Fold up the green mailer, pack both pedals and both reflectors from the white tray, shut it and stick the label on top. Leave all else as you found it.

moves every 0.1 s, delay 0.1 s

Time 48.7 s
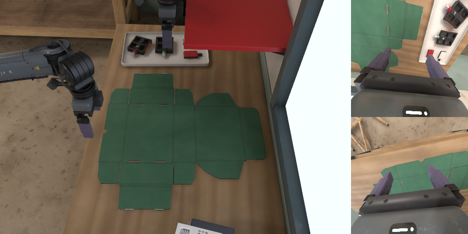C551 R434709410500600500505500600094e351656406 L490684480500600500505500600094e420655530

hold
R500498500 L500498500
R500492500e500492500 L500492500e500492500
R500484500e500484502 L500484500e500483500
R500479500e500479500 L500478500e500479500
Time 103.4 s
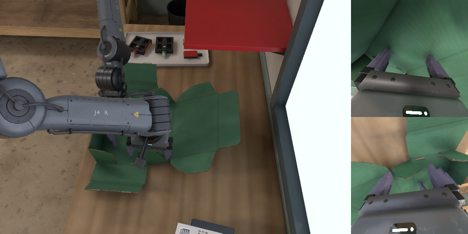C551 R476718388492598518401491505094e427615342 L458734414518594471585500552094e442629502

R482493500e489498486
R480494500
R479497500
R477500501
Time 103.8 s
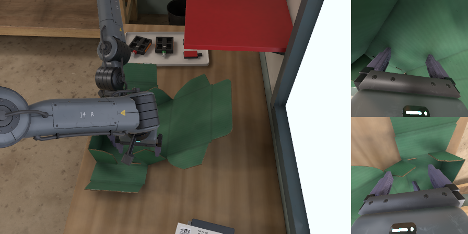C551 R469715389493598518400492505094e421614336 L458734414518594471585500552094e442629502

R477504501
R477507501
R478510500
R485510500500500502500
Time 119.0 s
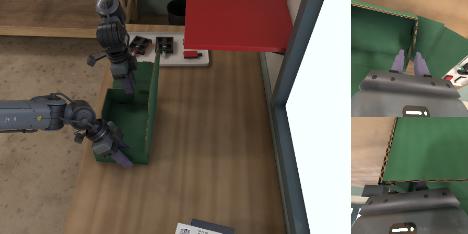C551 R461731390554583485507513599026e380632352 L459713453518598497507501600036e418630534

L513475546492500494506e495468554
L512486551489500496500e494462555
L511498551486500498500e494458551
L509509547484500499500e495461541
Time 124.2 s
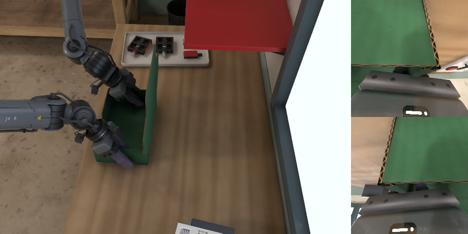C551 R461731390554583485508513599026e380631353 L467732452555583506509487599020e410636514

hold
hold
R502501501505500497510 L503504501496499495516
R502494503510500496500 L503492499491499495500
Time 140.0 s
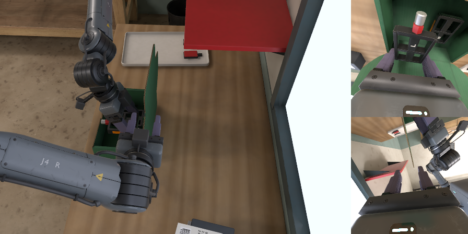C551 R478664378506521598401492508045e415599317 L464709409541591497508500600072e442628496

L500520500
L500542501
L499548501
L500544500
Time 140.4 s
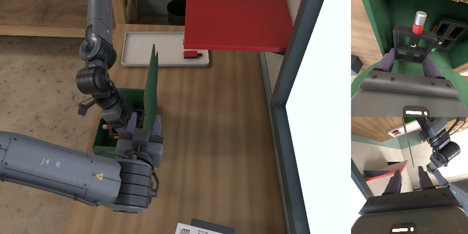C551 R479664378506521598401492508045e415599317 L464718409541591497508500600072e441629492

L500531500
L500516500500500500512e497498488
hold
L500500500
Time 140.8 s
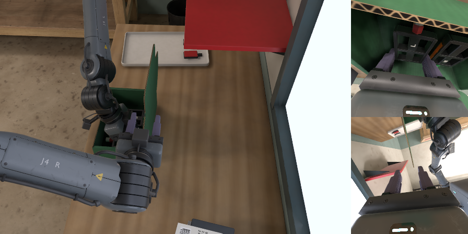C551 R478664378506521598401491508045e415599317 L464732409541591497508500600072e437628484

hold
hold
hold
hold
hold
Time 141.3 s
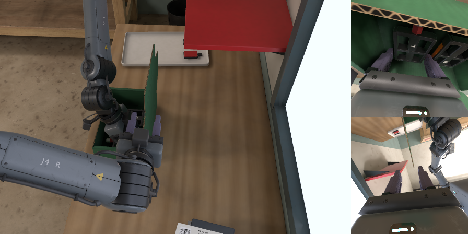C551 R479664378506521598401492508045e415599317 L464733409541591497508500600084e438628484

L500480500
L500460501
L502453505
L501455511500500500494
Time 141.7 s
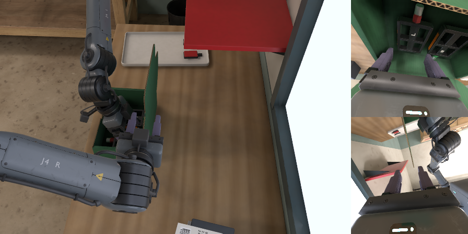C551 R479664378506521598401492508045e415599317 L464721410541591497508500600084e440629490

L500468526500499500500
L500484543500498500488
L500495555e507493551
L500500560500499500494e508488553
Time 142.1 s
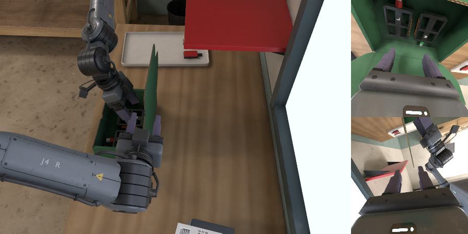C551 R478664378506521598401492508045e415599317 L464709424541591497507500600072e443628507

L500502562500498500500e506485553
L500502562501498500494e504482551
L502502561501498500500e504478547
L504503560500498500494e503476544
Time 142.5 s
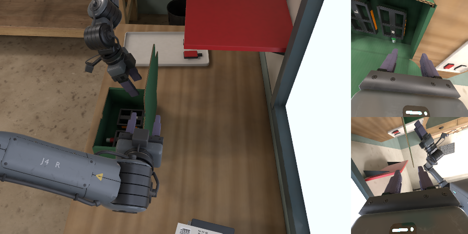C551 R478664378506521598401491508045e415599317 L464710451541591498504500600061e446622531

L508505558e501475541
L513506556500499500500e498476536
L519508552500498500500e497478530
L525510550500498500500e497481525
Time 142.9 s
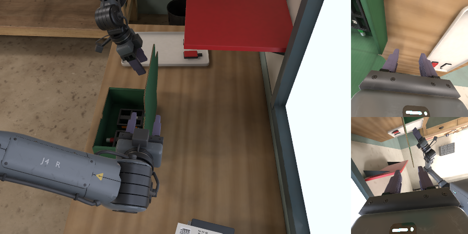C551 R478664378506521598401492508045e415598317 L469712477541591499502500600055e447610549

L531512548500498500500e498484519
L535513546e499486514
L538514545500499500500e501489509
L539515544500498500500e503492505
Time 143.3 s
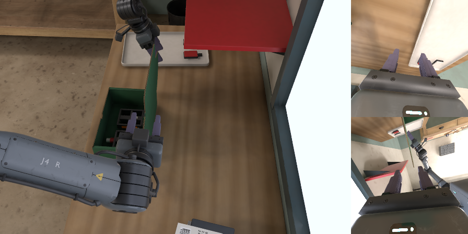C551 R478664378506521598401492508045e415598317 L483718498541591500499500600055e446603558

L539514544
L536513541500498500500
L522508526
hold
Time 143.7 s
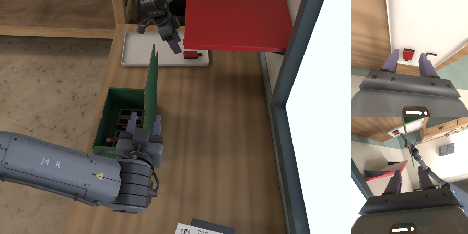C551 R479664378506521598401492508045e415598317 L500724517541591501496500600055e447600560

hold
hold
L519506499
L536513498500499500500
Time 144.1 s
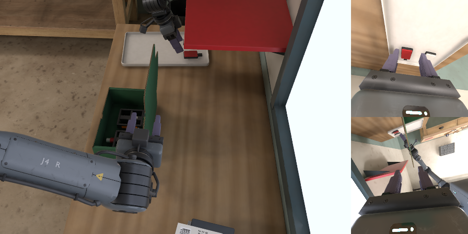C551 R478664378506521598401492508045e415598317 L501724517541591501496500600055e447600560

L532515497500499500500
L516516499500500500477
L505514500e506508486
L501509500
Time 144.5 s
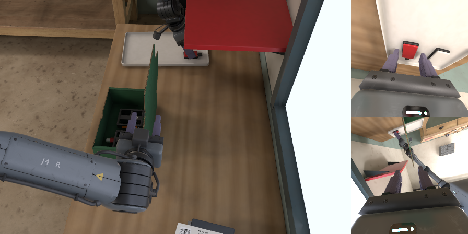C551 R478664378506521598401492508045e415598317 L512731516541591501496500600055e451606550

L501504500
hold
hold
hold
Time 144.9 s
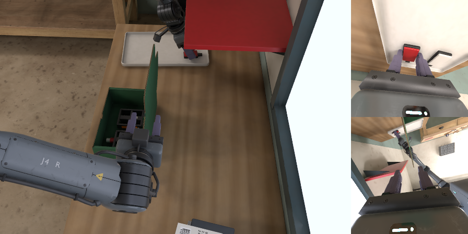C551 R478664378506521598401492508045e415599317 L513733516541591501496500600037e452607548

hold
L500500500501500500494
hold
L500500500
hold
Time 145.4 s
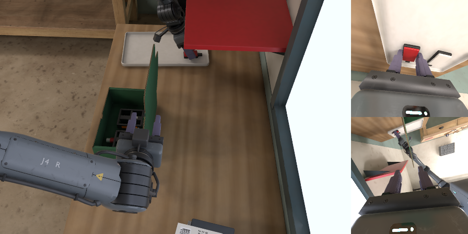C551 R479664378506521598401492508045e415598317 L513733516541591502496500600037e452607548

L499498500
L494488501
L486478500
L471478497
L458483490
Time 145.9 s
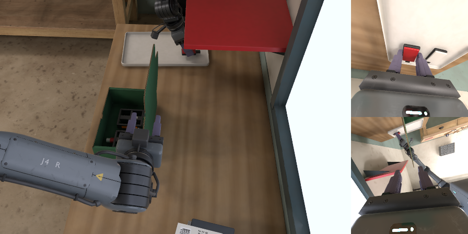C551 R479664378506521598401492508045e415598317 L509728516541591502496499600037e451604553

L455486476499501500500e490494513
L459486463499502500500e496499504
L462486457e497505498
L462487457500502501500e497509494
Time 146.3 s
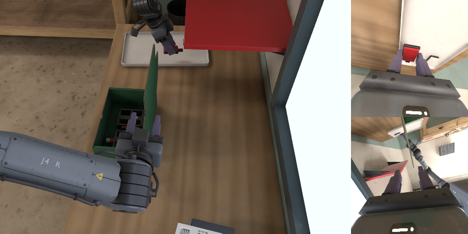C551 R479664378506521598401492508045e415598317 L491720506541591501497500600037e446601560

L463487456e499511490
L465487455500502500500e501513486
L469488453e502517481
L473490452500502500500e503519476
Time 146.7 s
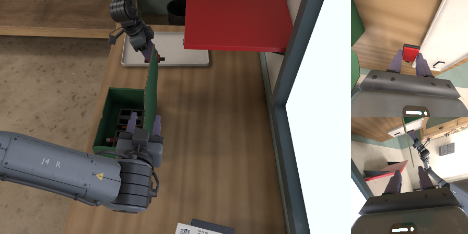C551 R478664378506521598401492508045e415598317 L475714487541591500500500600037e446605556

L477492449500502500500e503521471
L483494447500502500500e502523466
L488496444e500524461
L491497443500501500500
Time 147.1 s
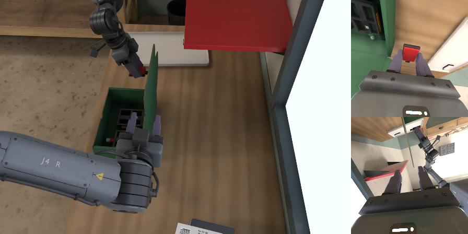C551 R478664378506521598401492508045e415598317 L464710464541591499503500600037e447615543

L492498441500502500500
L493499441500502500500
L494499441500502500500
L494498441500502500500
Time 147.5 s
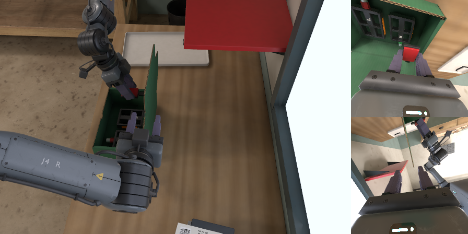C551 R478664378506521598401492508045e415598317 L460710438541591498505500600037e445625523

L494498442499502500500
L494498446
L497499467500501500500
L499500489
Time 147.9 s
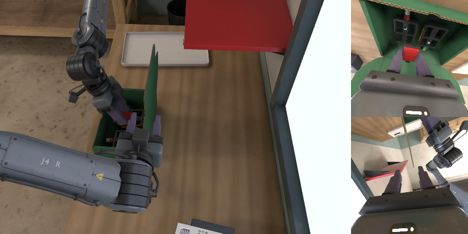C551 R478664378506521598401492508045e415598317 L458709412540591497507500600037e441629500

hold
hold
L500516500
L500534501e499499487
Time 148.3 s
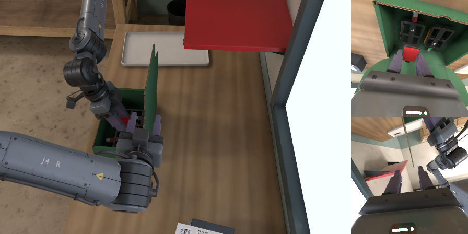C551 R479664378506521598401492508045e415598317 L458709410540591497508500600037e440629497

L499539501e497499483
L501536500e494501483
L499526500
L499514500500500500511
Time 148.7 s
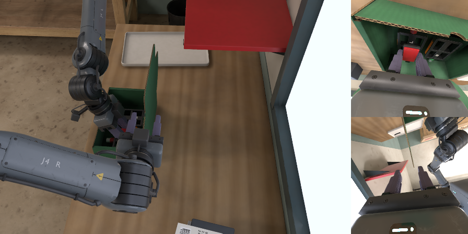C551 R479664378506521598401492508045e415598317 L458725410541591497508500600037e439629490

L500505500
hold
hold
hold
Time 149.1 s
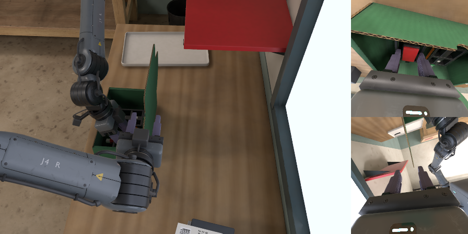C551 R479664378506521598401492508045e415599317 L458728410541591497508500600048e437629488

hold
L500481501
L500462502
L502457509
L503463519
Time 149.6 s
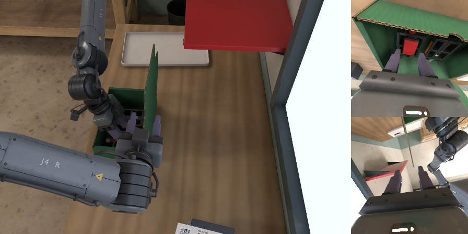C551 R478664378506521598401492508045e415599317 L457720410540591497508500600048e440629493

L504477535500499500500
L506491549500499500503
L507499558e511488552
L507501560500499500505
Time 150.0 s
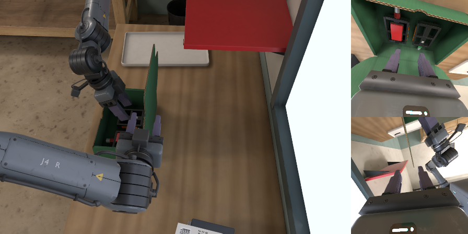C551 R478664378506521598401492508045e415599317 L459709424540591497507500600048e443628511

L507501560
L506502561500499500506
L507503560
L510503558e506473541
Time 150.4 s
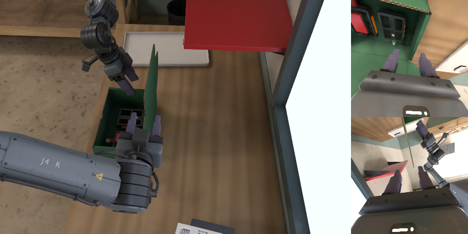C551 R478664378506521598401492508045e415598317 L462710452540591497506500600054e446620534

L513504557e505472537
L517505556500499500500e499474535
L519507555e496476531
L523508553e496478526
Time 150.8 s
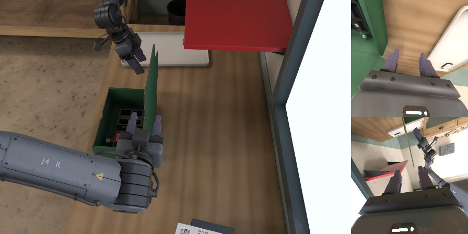C551 R479664378506521598401492508045e415598317 L468711477540591498505500600054e448608552

L527509552500499500500e496480522
L529510552e496482518
L530511551e497485514
L530511551e498488511
